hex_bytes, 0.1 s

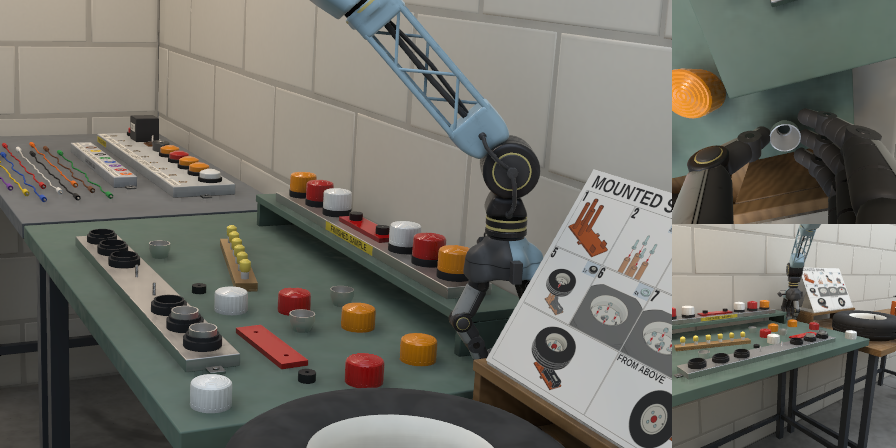R 270 563 1553, 3 100 0, 99 -3 15, 36, tips 0 -29 175, 30 26 177, 0 30 178, -30 26 177. Camera 1448, 1 24 97, 100 -5 0

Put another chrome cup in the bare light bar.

7FD7FE7AE800800800DE880080E7F68007E17F78007EB8028007EF7F6
